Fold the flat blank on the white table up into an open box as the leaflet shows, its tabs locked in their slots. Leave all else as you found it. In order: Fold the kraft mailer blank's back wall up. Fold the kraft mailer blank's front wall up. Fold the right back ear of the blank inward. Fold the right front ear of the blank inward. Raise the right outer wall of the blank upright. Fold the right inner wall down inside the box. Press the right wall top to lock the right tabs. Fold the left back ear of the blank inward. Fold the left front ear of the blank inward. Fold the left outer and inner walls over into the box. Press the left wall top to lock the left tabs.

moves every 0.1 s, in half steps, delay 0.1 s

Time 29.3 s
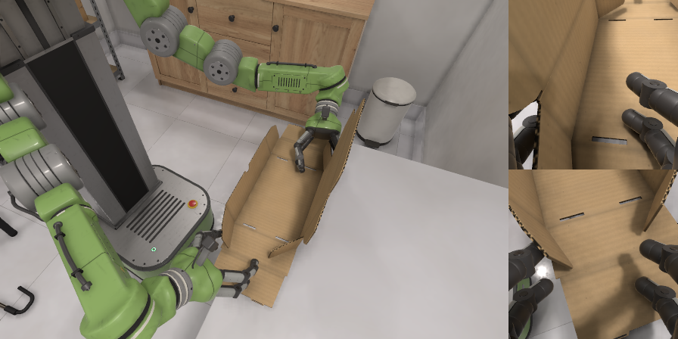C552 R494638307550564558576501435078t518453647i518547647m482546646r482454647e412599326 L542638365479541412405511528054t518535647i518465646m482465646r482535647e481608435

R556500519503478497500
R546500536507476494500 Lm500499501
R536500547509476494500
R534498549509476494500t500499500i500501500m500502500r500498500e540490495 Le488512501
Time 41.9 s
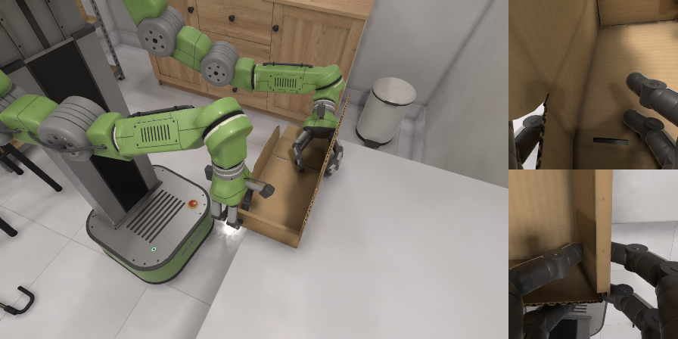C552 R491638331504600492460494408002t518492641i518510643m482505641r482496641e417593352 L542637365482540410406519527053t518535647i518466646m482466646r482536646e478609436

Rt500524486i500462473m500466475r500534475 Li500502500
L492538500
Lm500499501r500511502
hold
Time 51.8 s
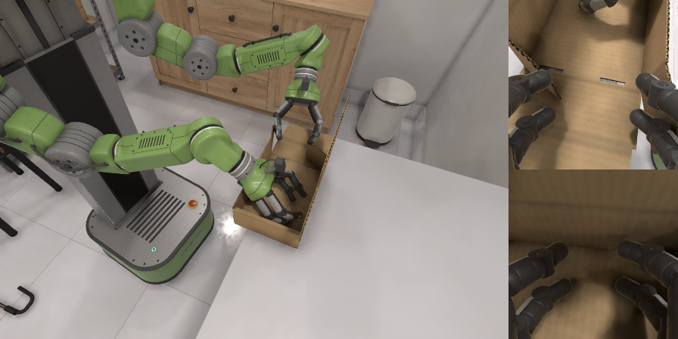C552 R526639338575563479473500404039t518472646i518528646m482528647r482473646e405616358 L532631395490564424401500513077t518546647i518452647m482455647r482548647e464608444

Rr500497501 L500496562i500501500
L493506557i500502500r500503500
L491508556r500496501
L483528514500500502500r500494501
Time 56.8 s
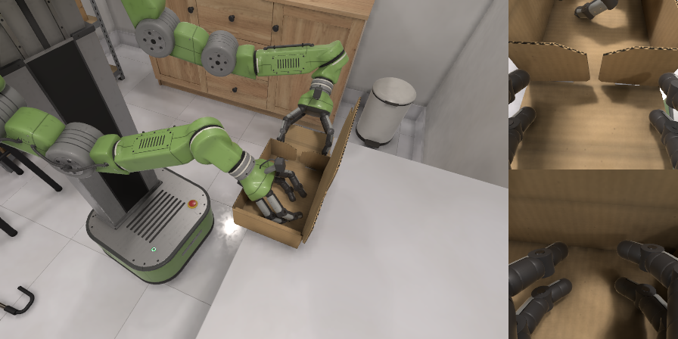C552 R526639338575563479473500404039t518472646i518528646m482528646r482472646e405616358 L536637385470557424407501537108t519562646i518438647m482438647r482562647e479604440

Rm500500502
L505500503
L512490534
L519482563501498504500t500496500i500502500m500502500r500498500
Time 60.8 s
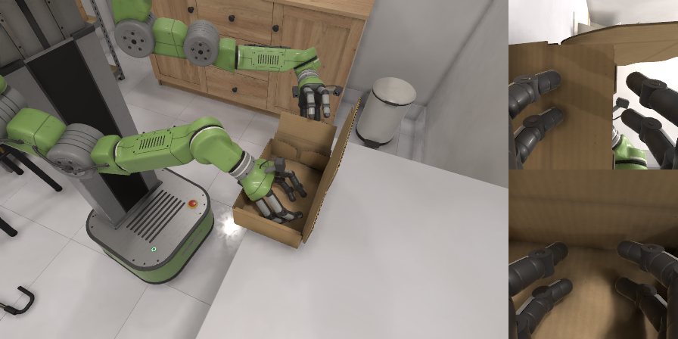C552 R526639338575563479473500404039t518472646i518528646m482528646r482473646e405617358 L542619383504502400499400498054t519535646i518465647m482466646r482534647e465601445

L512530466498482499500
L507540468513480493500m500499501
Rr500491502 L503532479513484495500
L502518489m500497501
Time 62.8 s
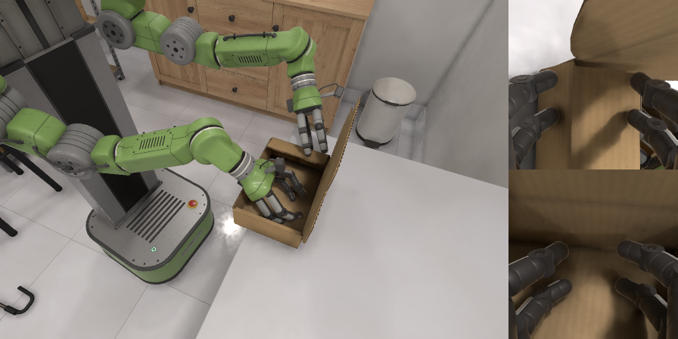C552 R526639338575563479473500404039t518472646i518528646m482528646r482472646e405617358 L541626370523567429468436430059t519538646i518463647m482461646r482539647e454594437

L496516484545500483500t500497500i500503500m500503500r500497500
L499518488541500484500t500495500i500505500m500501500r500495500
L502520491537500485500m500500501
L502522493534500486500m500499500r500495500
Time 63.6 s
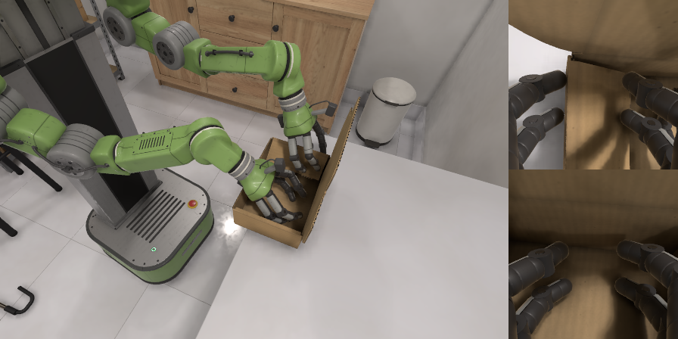C552 R526639338575563479473500404039t518472646i518528646m482528647r482472647e405617358 L540633368542586470460488409041t519528646i518472646m482469646r482532646e452594429

L505530505519500493500
L505528505515500494500t500499500i500504500m500503500r500496500
L507522504513500495500t500494499i500508499m500507499r500492499
L507518504511500495500t500495499i500506499m500505499r500493499
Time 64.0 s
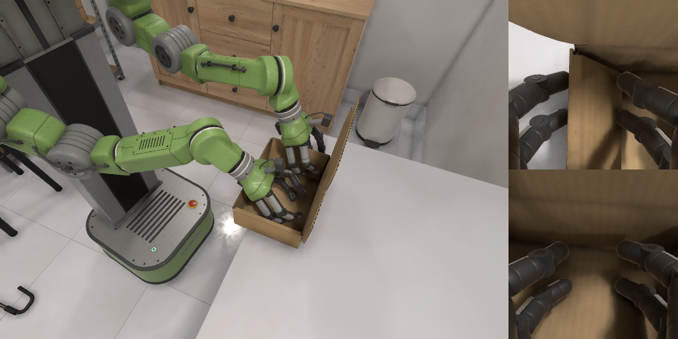C552 R526639338575563479473500404039t518472646i518528646m482528647r482472647e405617358 L540638369547586481460502408031t519524645i518477645m482475645r482527645e452595428

L505516503510500498500t500495499i500506499m500505499r500493499
L505512503506500499500t500495500i500507499m500505500r500492499
Rm500503502 Lt500495500i500508499m500506500r500492499
Rr500492502 L505506503t500494499i500509498m500507499r500490498
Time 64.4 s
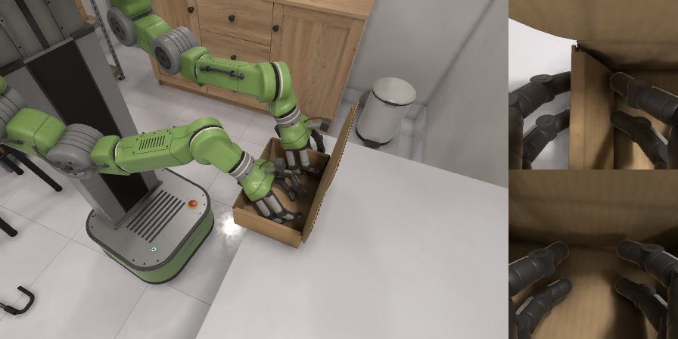C552 R526639338575563479473500404039t518472646i518528646m482528647r482472647e405617358 L541639370548586484460506409022t519519645i518480645m482480645r482523645e452595427

L507506502t500494499i500511497m500508498r500489497
L507506502t500495499i500512497m500508498r500487497
L505506503t500495499i500512496m500508497r500485496
L505506505t500495498i500513496m500509497r500484495
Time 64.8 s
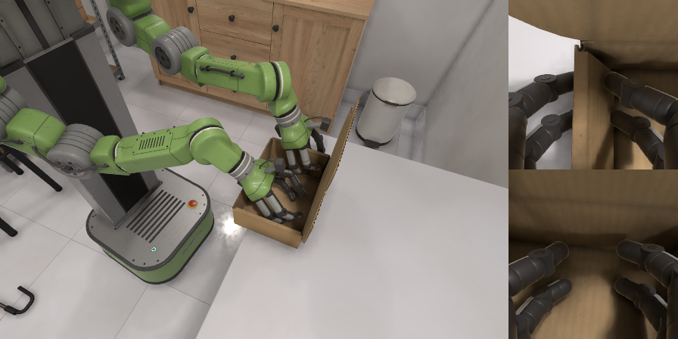C552 R526639338575563479473500404039t518472646i518528646m482527646r482472647e405617358 L541639370548586484460506408016t519515644i518483645m482483644r482523645e452596428

Lt500494498i500514495m500510497r500482495
L507506502t500493497i500515494m500510496r500482494
Li500516494m500511496r500480494
Rm500504502 Lt500492496i500517493m500512495r500479492
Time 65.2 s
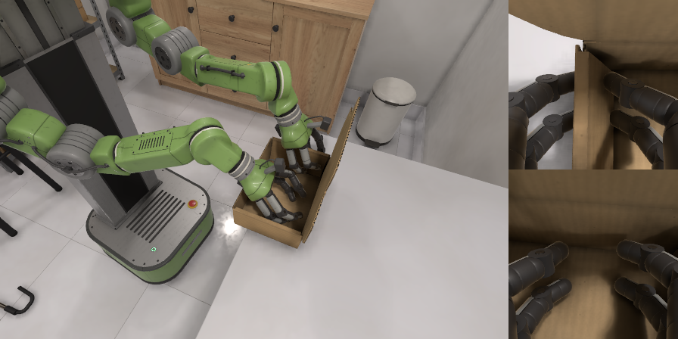C552 R526639338575563479473500404039t518472646i518528646m482527646r482472647e405617358 L541639371548586484460505408015t519515644i518484645m482485644r482522645e452596428

Lt500491496i500518493m500513495r500478492
Lt500490496i500519492m500514494r500477491
Li500520491m500515493r500476490
L504504501t500489495i500521490m500516492r500476490
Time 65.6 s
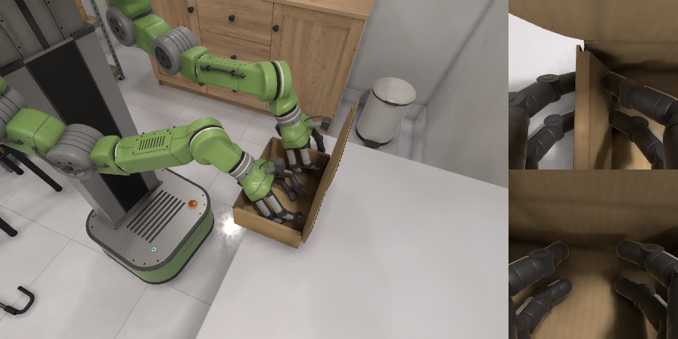C552 R526639338575563479473500404039t518472646i518528646m482527646r482472647e405617358 L541639371548586484460505408012t519513644i518485644m482486644r482519644e452596428

Rm500504502 L504500499t500489495i500521490m500516493r500478491e502506500
Rm500504502e498510500 L501496498i500521490m500515493e502510500
Rr500492502e498506500 L501492496t499487495i500523489m500519492r500484494e502508500
L501492496t499486494i500524488m500520490r500483493
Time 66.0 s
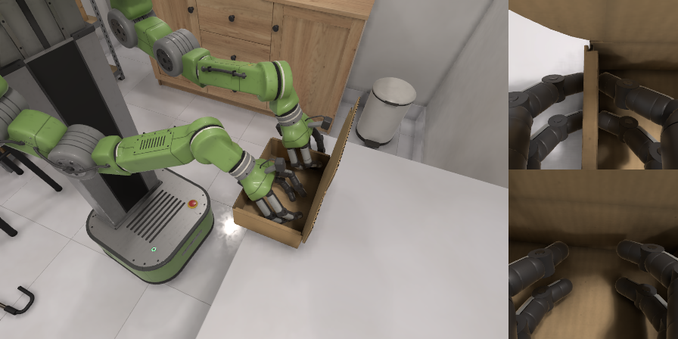C552 R526639338575563479473500404039t518472646i518528646m482528646r482473646e405617358 L542639372548586485460506408004t519509642i518489643m482490642r482510642e452597428

Lt500485494i500525487m500521490r500481492
Lt500485492i500527485m500522488r500480490
Rr500491502 Lt500484491i500528484m500523487r500479489
Lt500483491i500529483m500524486r500478489
Lt500482490i500530482m500525485r500477488
L501494496497500497500t500487493i500522488m500519490r500483492
L503494495494502485500t500496498i500507497m500506498r500495498
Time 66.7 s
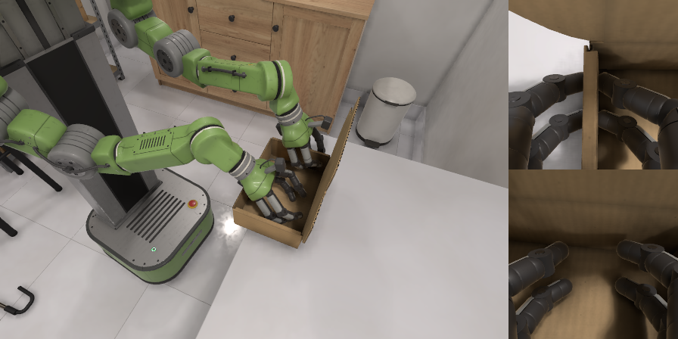C552 R526639338575563479473500404039t518472646i518528646m482528646r482472646e405617358 L541639372549586484460506408003t519509643i518489644m482490643r482510643e452598428

L503494495491504471500t500501500i500499500m500499500r500501500
L503494495487504464500t500502500m500499500r500502500
R498542499501498504500 L503496497487502462500i500500499
L505502497489502462500
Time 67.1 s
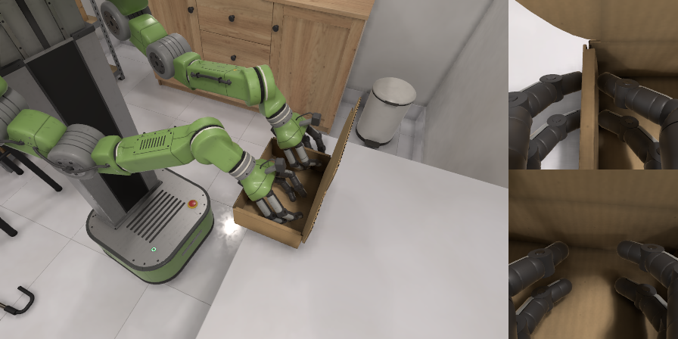C552 R526639338575563479473500404039t518472646i518528646m482527646r482472647e405617358 L542637371569569476460509409009t519511643i518486645m482488644r482513643e443604434

L504508499490504465500i500502499
L502516500493504471500r500499500
L502524501496502476500i500503499
Rm500505502 L503534503497502480500r500498500
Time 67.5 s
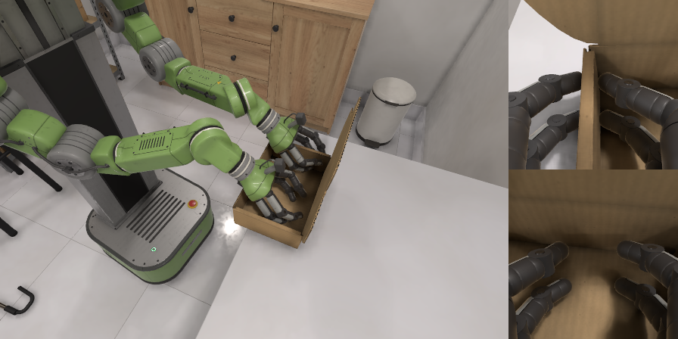C552 R526639338575562479473500404039t518472646i518528646m482527646r482472647e405617358 L543637371580554472460512409009t519511643i518486645m482488644r482513644e436609439

L501546506498502482500i500504499
L499548506499502486500i500505498r500498499
L502548508498502490500t500503500i500503498m500498500r500502499
L506538509495500495500t500507502i500500499m500494501r500506502
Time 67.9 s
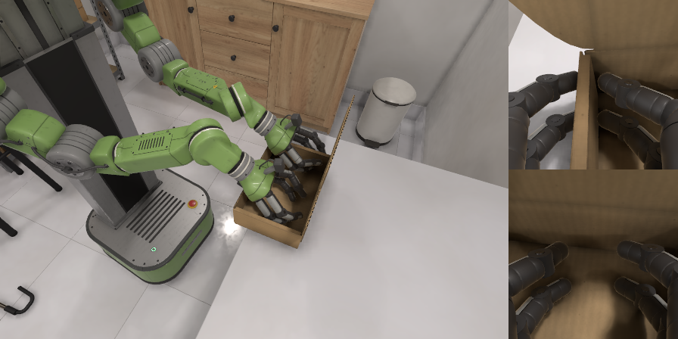C552 R526639338576562479473501404039t518472646i518528646m482527646r482471647e405617358 L542637370581552472460514409014t519512643i518483645m482486644r482512643e436610439

Rm500506502r500493501 L506526509492500500500t500509503i500498500m500491502r500509503
Rm500506503 L508514506492500502500t500508502i500497500m500491502r500508503
Rm500507503 L509504502493502504500i500496501m500495502
Rr500494502 L508494500493502506500t500503501r500503501
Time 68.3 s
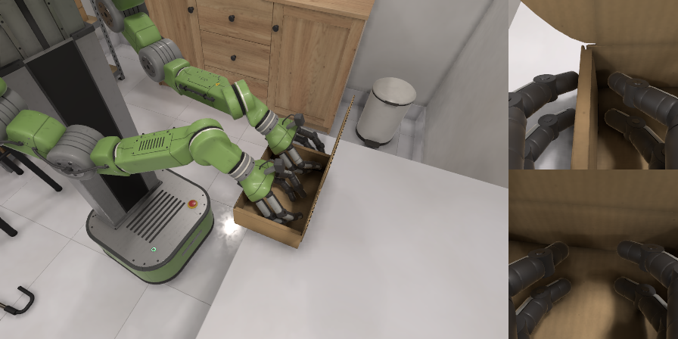C552 R526639338575562479473500404039t518472646i518528646m482527646r482471646e405617358 L542638371578557473461509408024t519521646i518480645m482478646r482520646e437609439

L506486499494502508500
Rm500507503 Li500498501
Rm500507503 L503498497r500501500
hold
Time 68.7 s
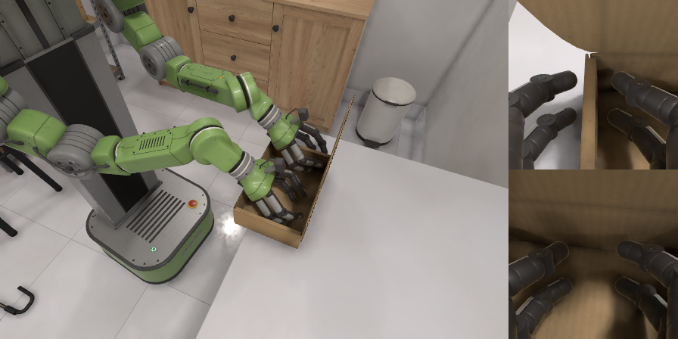C552 R526639338575563479473500404039t518472646i518528646m482528646r482472647e405617358 L542635371575559471460506408029t519522647i518478647m482478647r482522646e438608438

hold
R500520498 L502474501500500510500t500503500i500497500m500497500r500504500
R502500501501502506500 L499442504500500518500t500505500i500495500m500495500r500506500
R521500520501514504500 L497426505501500522500i500495500
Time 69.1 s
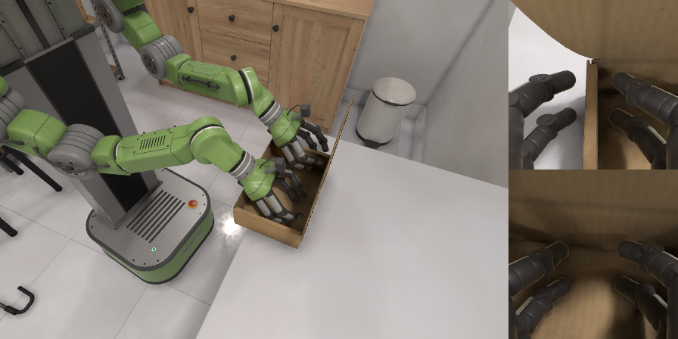C552 R526639338573564479472500404039t518472646i518528646m482529648r482470648e406616358 L542630371572563471460503408033t519525647i518476647m482476647r482525646e439605437

R539502536500526500500m500506501 L494426508503500522500t500502500i500498500m500498500r500502500
R548502521500520500500r500503499 L485426514t500505500i500494500m500494500r500505500
R550502496502508500500m500497499r500506498 L474432521499500502500t500511500i500489500m500489500r500510500
R551502480m500495498r500507498 L470434522498500499500r500510500
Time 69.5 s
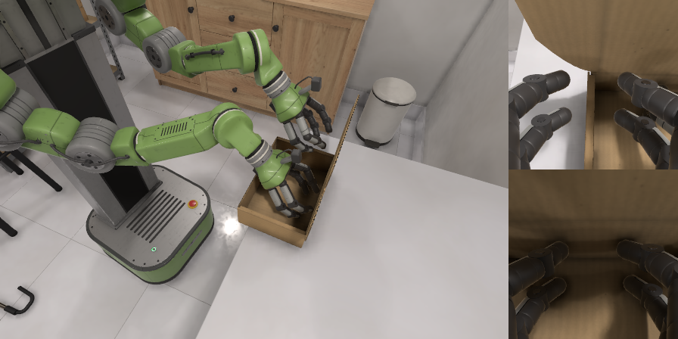C552 R536639341570565469460500408039t518472646i518527646m482535649r482469648e417613360 L540614374566569471460500409046t519531647i518469647m482469647r482531646e441599436

R546502479m500494498r500504499 L472438519499500496500
R527500485i500501501m500494499 L482462511
R509500494m500495499 L493486504
hold
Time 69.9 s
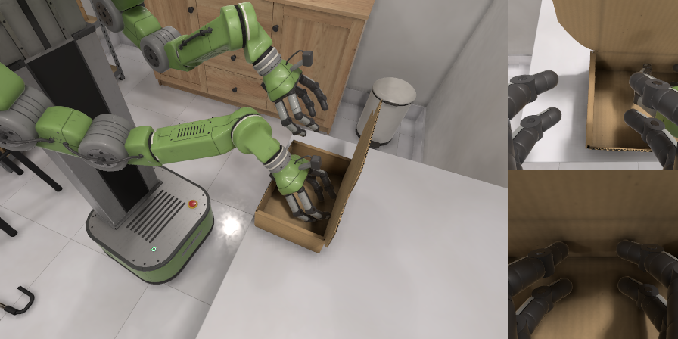C552 R543639338570565470460500408039t518472646i518527647m482529647r482472646e423610359 L536606377567568470460500409059t519538647i518462647m482463647r482537646e440600437

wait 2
Rm500498500
R498498500i500501500 L496498501
R496496501 L492496502
R494496501
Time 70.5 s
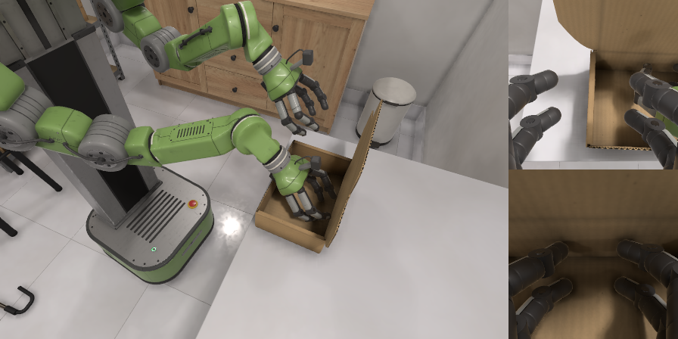C552 R543639338570565470460500408040t518472646i518528647m482526647r482472646e423610359 L535605377567568470460500409059t519538647i518462647m482463647r482537646e440600437

Rm500501500 L494498501
Ri500499500
L498500500
Rt500499500i500500499m500501500r500499500
R487474505t500494500i500506500m500507500r500494500
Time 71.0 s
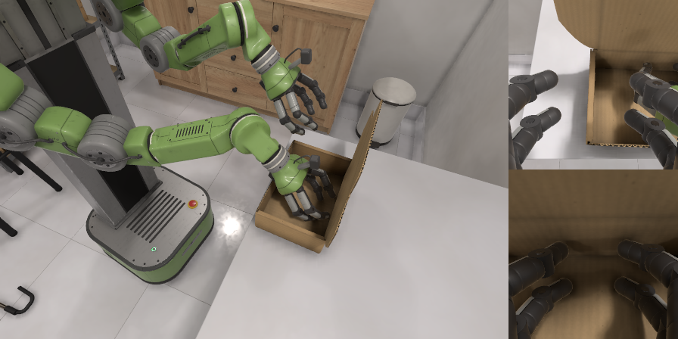C552 R542639338570565470460500408039t518472646i518528647m482527647r482472646e422610359 L535606377567568470460500409059t519538647i518462647m482463647r482537646e440600437

R466434514t500488500i500512500m500512500r500488500
R449410508t500488500i500512500m500513500r500488500
R436410491m500509500
R429418470500500502500
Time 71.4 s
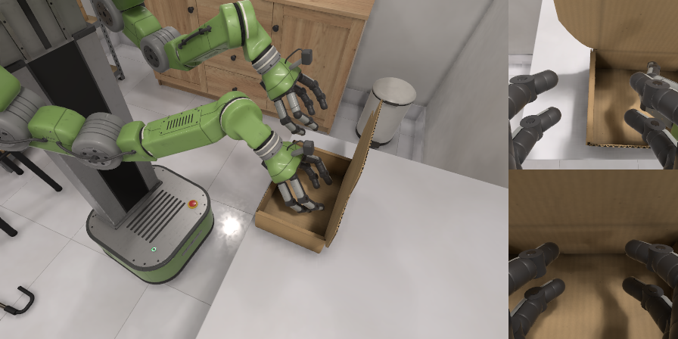C552 R535625339570564470460501408061t518461647i518538647m482538647r482462647e416609359 L535606377567568470460500409059t519538647i518462647m482463647r482537646e440600437

R423428455501500504500i500502500
R422434449502500508500
R421436447502500508500
R441450461501502506500
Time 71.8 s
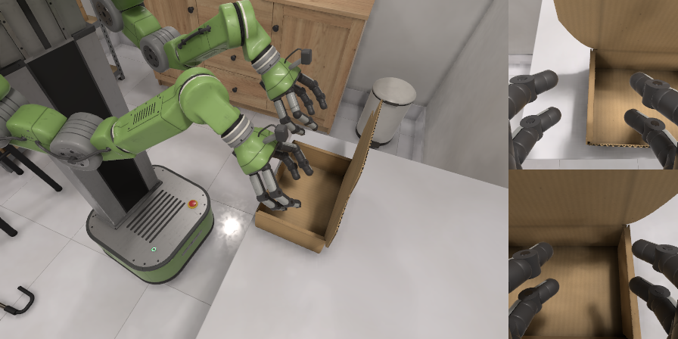C552 R519610330569567471461500408065t518459646i518541647m482541647r482460646e409606356 L535606377567568470460500409059t519538647i518462647m482463647r482537646e440600437

R471476482
hold
R500500500500500502500
hold
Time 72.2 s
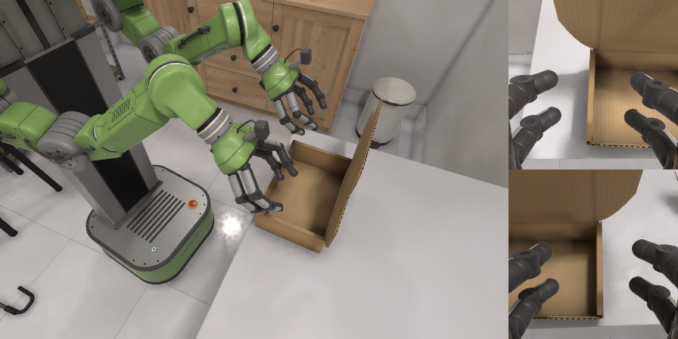C552 R513606326567568471460500408066t518459646i518541647m482541647r482460646e408605355 L535606377567568470460500409059t519538647i518462647m482463647r482537646e440600437

hold
hold
hold
hold
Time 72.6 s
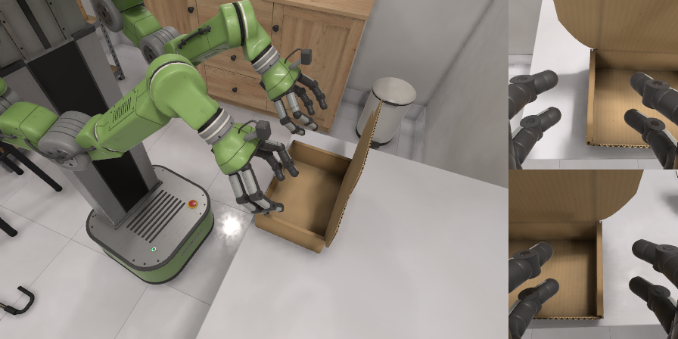C552 R513606326567568471460500408066t518459646i518541647m482541647r482460646e408605355 L535606377567568470460500409059t519538647i518462647m482463647r482537646e440600437

hold
hold
R498498500
hold
